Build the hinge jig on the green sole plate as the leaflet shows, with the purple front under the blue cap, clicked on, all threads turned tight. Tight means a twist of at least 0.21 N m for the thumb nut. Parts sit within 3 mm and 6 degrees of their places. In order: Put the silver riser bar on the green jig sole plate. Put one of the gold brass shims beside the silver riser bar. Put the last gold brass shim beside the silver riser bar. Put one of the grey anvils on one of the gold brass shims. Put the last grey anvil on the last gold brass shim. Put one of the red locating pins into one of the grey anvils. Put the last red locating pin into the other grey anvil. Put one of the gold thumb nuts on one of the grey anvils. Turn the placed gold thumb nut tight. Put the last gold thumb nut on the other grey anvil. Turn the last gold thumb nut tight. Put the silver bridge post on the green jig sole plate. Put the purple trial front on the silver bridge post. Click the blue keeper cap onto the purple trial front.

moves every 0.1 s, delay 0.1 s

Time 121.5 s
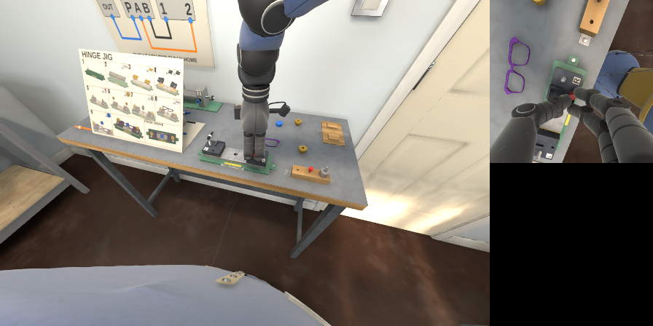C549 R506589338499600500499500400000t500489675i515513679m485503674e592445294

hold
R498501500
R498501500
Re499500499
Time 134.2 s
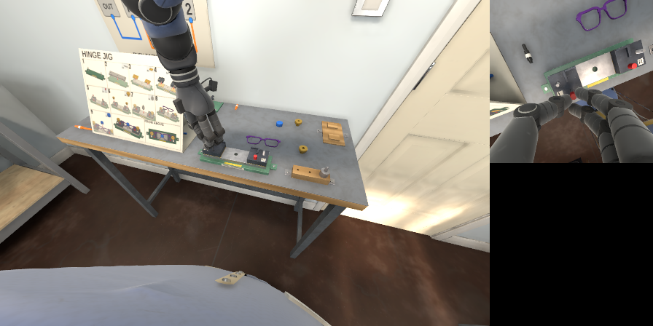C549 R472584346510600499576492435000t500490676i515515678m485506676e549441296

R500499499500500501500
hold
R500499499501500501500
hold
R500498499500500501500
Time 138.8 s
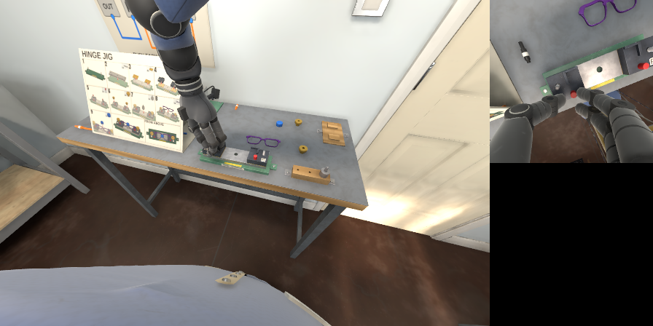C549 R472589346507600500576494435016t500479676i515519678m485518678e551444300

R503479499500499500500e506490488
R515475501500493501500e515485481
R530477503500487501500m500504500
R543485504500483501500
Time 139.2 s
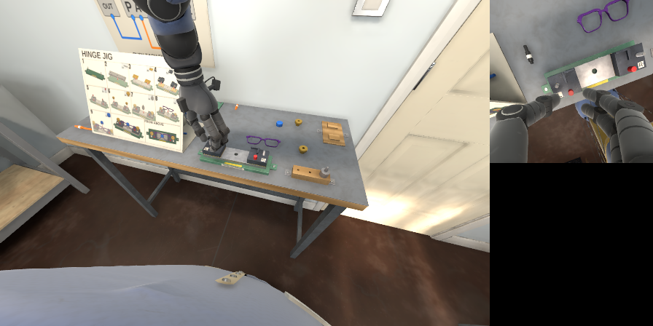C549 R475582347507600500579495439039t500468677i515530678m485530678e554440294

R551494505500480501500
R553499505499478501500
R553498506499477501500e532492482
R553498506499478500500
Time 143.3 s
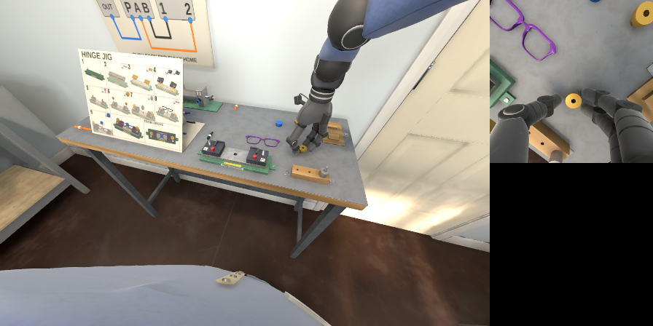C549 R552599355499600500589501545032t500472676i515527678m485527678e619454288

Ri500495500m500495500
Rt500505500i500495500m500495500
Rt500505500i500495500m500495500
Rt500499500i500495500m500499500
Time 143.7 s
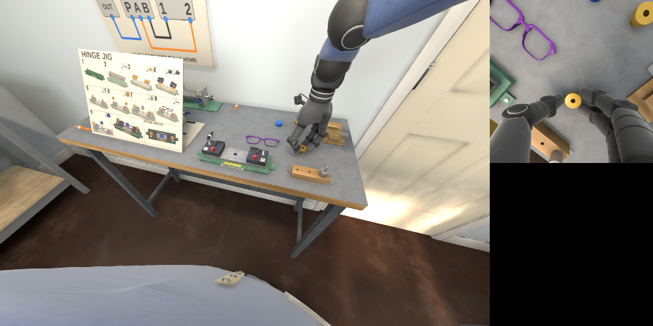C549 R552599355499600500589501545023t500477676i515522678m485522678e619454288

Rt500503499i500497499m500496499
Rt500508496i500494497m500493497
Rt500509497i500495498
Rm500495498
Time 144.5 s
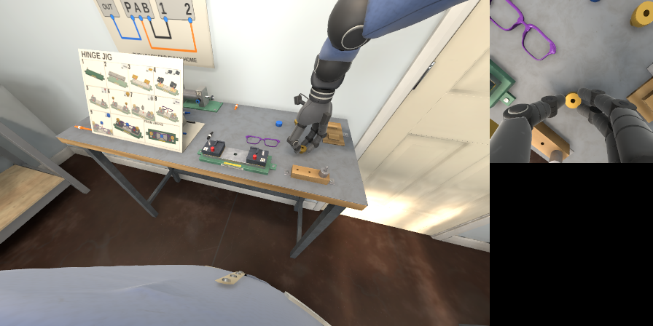C549 R552599355499600500589501545019t500478676i515520678m485520678e619454287

R498484499e498493492
R498483500e498492492
R499484500t500509498i500493498m500493498e499494493
R499488500t500510496i500492497m500492497
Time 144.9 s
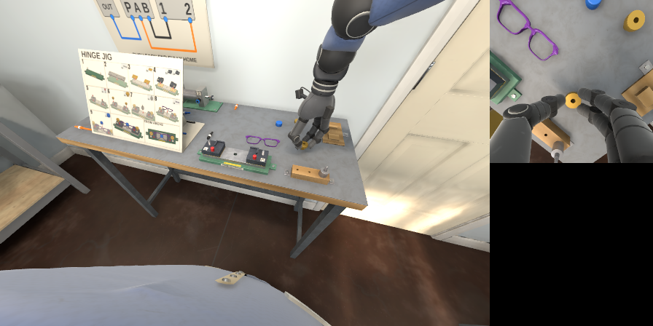C549 R551593355499600500589501545019t500479676i515520678m485520678e618451284

R499494499t500511496i500491497m500491497
hold
hold
R498489499
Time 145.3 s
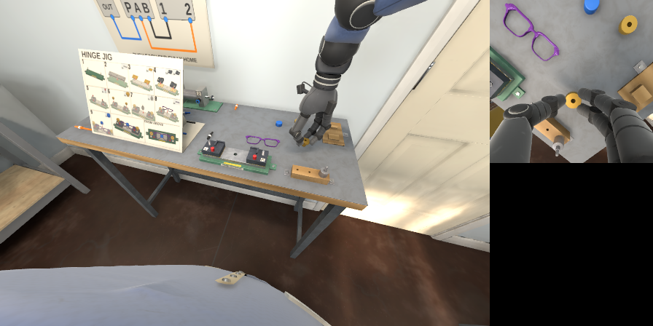C549 R552590355499600500589501545019t500479676i515520678m485520678e618449282

R496478499500499500500
R488471495500495500500
R477471491500489499500
R464480486500483499500e476484496
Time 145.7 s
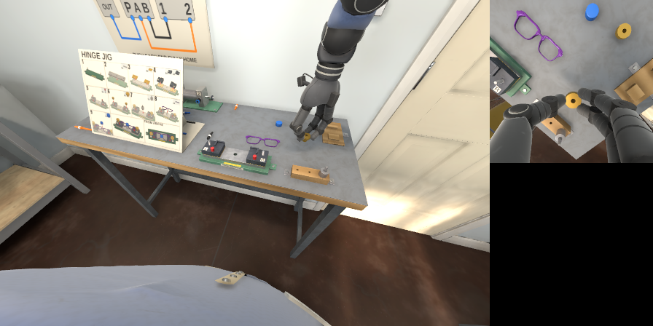C549 R550583354499600500588501548019t500479676i515520678m485520678e617446278

R454491483500479499500e472487503
R450498481500477499500e471491507
R450500481500477500500e471493508
R454500482500479500500
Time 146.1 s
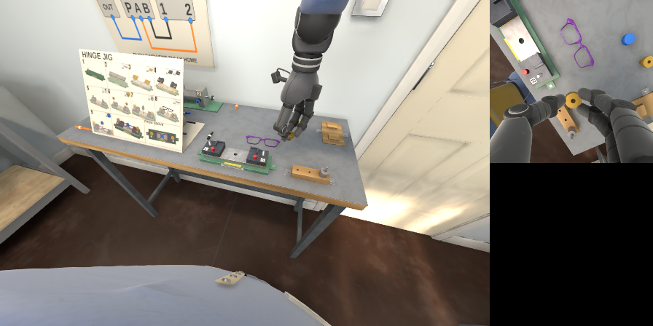C549 R532578348501600501570499571018t500479676i515520678m485520678e604440278

R462501485500482500500
R474506490500488501500
R487511495500494501500
R495509498
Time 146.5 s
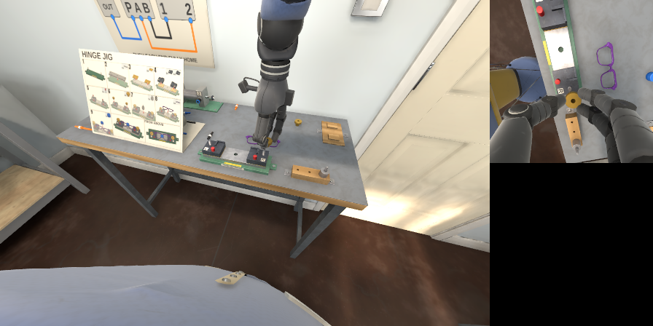C549 R516579342501600501549498587018t500479676i515520678m485520678e594438282

hold
hold
hold
R499501499500500501500
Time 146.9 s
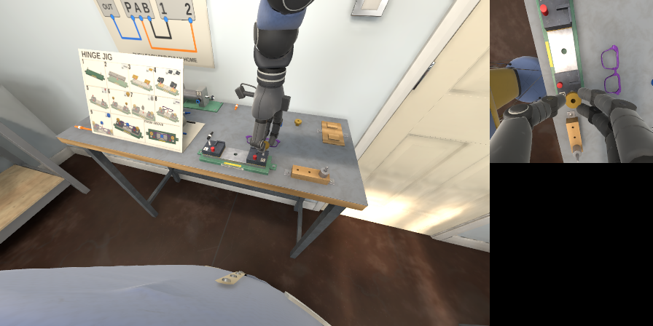C549 R515582341501600501548499588018t500479676i515520678m485520678e593439283

R499503499
R499503499
R498503500501500500500
R498504500
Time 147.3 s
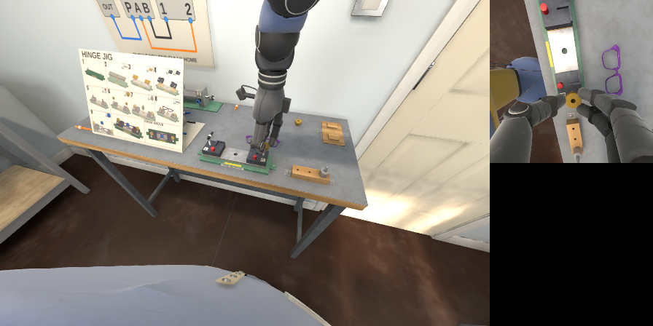C549 R515583341500600501548499588018t500479676i515520678m485520678e595439284

R498505499
hold
R499500500
hold
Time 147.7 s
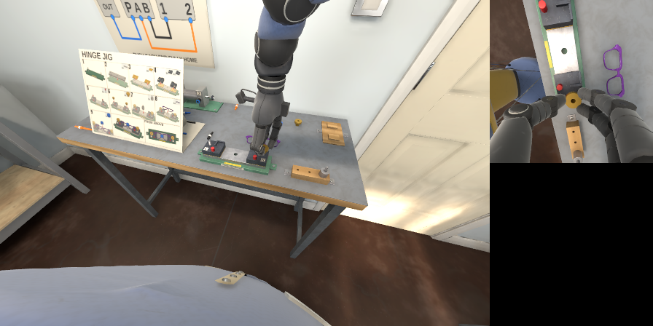C549 R515585341500600502548499588018t500479676i515520678m485520678e594440286

hold
R499500499
R499502499
R498503499
R498502500500502500500
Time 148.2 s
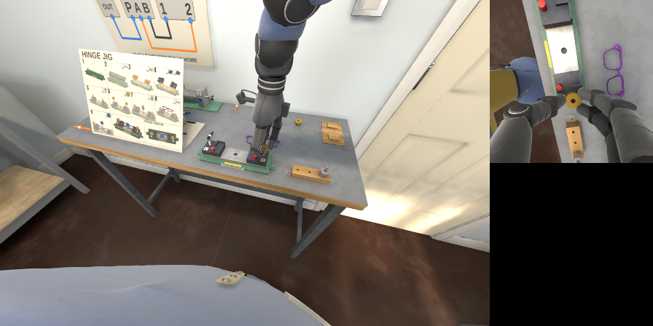C549 R515586341499600502548499588018t500479676i515520678m485520678e595441286

R498501500500512500500e500502503
R498499499500525500500
R498499500500536500500
R498500500500544500500e506509509
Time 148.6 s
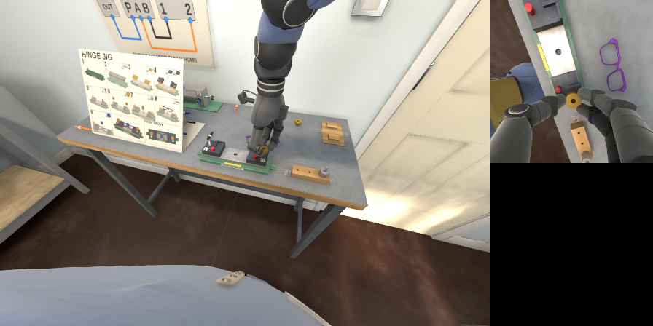C549 R515586341500600502563499578018t500479676i515520678m485521678e595441287

R498499500501548500500
R497499500501549500500
R498500500500549500500e505509510
R498499501500549500500
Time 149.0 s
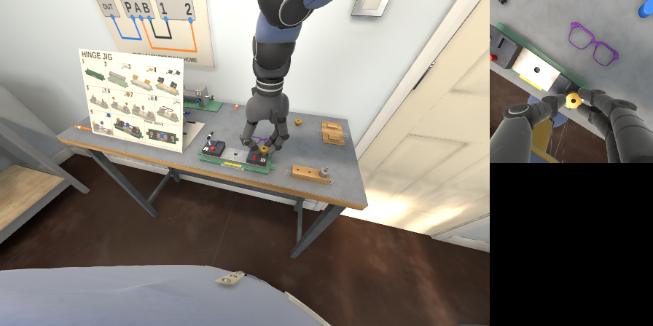C549 R514586342501600502598499519018t500479676i515521678m485521678e598445291

R498499500501550499500
R499499500501550500500e506511509
R499499500500549500500
R499499500500549500500e507511509
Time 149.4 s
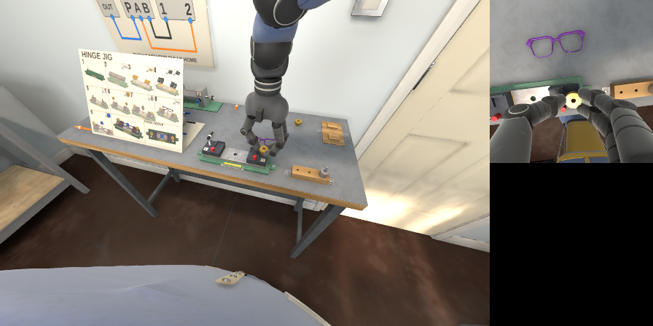C549 R514586342502600501585499447018t500479676i515521678m485520678e600449294

R499499500500550500500
R499499500501550500500t500510497i500490496e508511508
R499499500501550500500
R499499499500550500500e509511507
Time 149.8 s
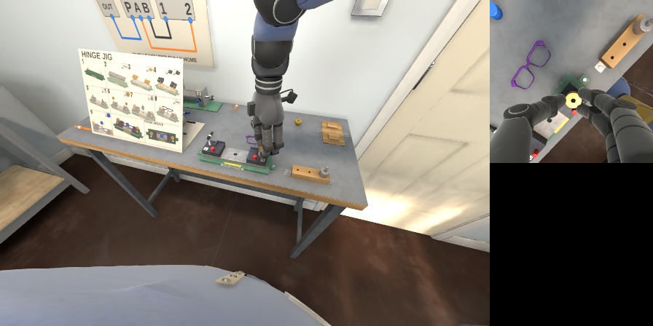C549 R515586343502600500527500404018t500479676i515520678m485520678e603453298

R499499499500549500500
R499499499500549500500
R499499499500548500500e509512507
R499499499500548500500
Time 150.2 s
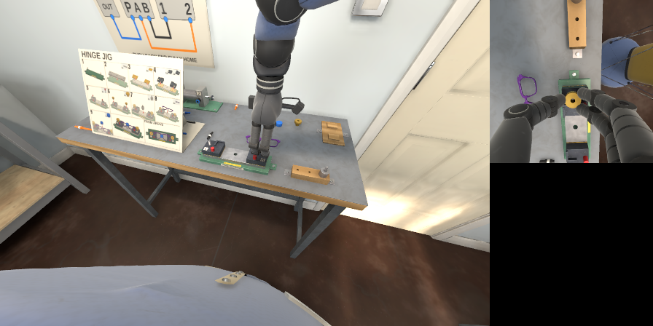C549 R515586343501600499454500411018t500478676i515520677m485519677e607458301

R499499498501548500500i500491497m500493498
R499499498501547500500e509511505
R499499498500547500500
R498499498500547500500e508511505
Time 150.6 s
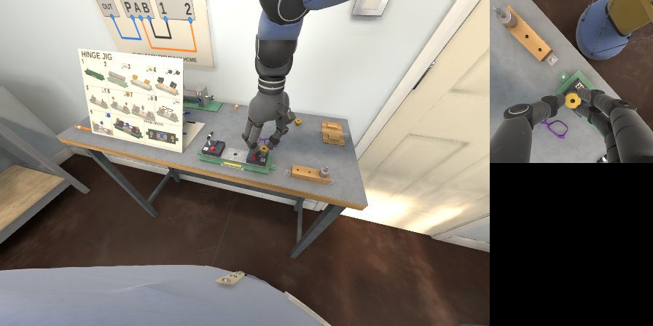C549 R516586342500600499407500463018t500478676i515519677m485519678e611463303

R498499498500547500500
R498499498500547500500e508510505
R498499498500548500500
R498498498501548500500e507510505
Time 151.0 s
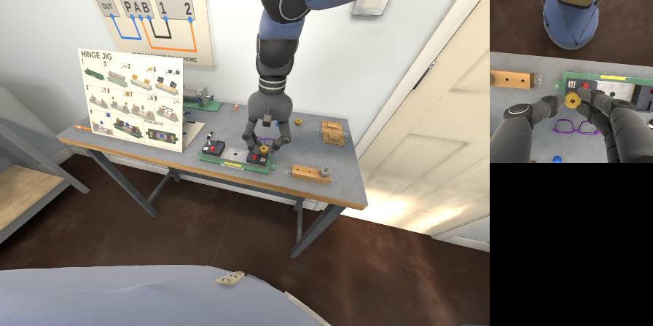C549 R516586342499600499405500533018t500478676i515519677m485519678e613467305

R498499498501546501500
R497499498501540501500e506508503
R497498498500531500500
R498498499500518500500
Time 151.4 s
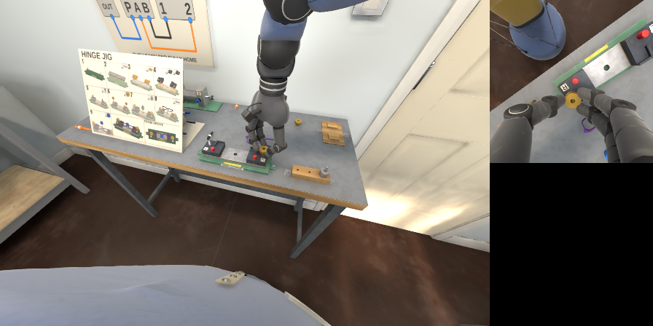C549 R516586341499600501446499584018t500478676i515519677m485520678e616470307

R498499499
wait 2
Rt500508497i500494498m500494498
Rt500503499i500498499m500498499
Rt500499500i500501500m500501500
Rt500498500i500502500m500502500
Rt500497500i500503500m500503500
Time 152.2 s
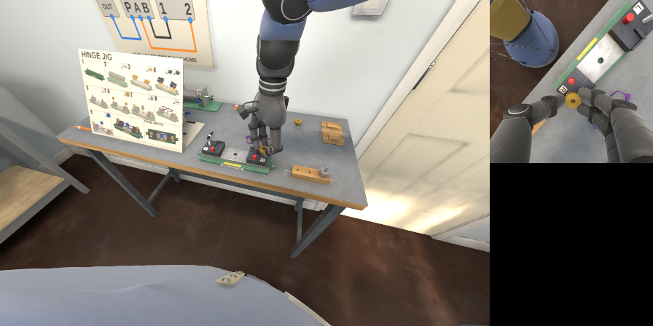C549 R515586341499600501461499592021t500477677i515521678m485521678e616471307

Rt500496500i500504500m500504500
Rt500496500i500504500m500505500
Ri500503500
Ri500502500m500502500
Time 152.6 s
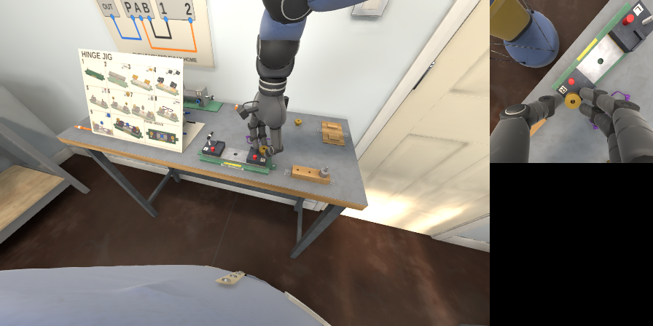C549 R515586341499600501460499592030t500473677i515525678m485526678e616471307

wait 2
R499498499
R499496499500498500500
R499496500500488500500
R499496500500475499500e498495497
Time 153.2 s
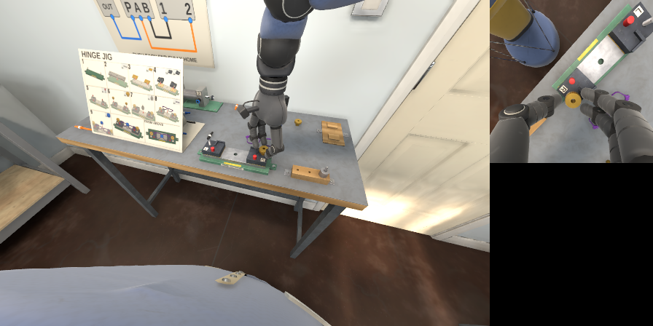C549 R516586341498600501457499590032t500472677i515526678m485527678e616471307

R499497501499464499500e497492495
R499498501499457500500
R499499501500454500500e498493495
R500499501500453500500
